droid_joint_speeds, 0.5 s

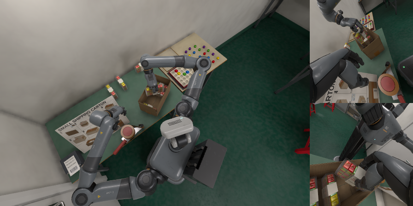R joints 76 107 -66 118 147 -100 -101, 363 -326 1031, -3 1 -100, -71 71 2, 32, tips 17 22 123, 26 70 125, 6 70 124, -14 43 56. L joints 79 60 -49 125 107 -73 -3, 431 -8 1079, -1 9 -100, -5 99 9, 43, tips 17 -17 123, 26 -77 125, 6 -77 124, -13 -40 67. Torso joints 602. Base. Camera 79 119 1968, 21 -33 -92, -87 -49 -2

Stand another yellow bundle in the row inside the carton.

[-0.22, 0.10, -0.11, 0.11, -0.09, 0.48, 0.12, 0.82, 0.000, 0.000, 0.000, 0.000, 0.000, 0.000, 0.000, 0.000, 0.000, 0.000, 0.000, 0.000, 0.00, 0.00, 0.00, 0.01, 0.00, 0.00, 0.00, 0.55, 0.000, 0.000, 0.000, 0.000, 0.000, 0.000, 0.000, 0.000, 0.000, 0.000, 0.000, 0.000, 0.000, 0.000, 0.000, 0.000]
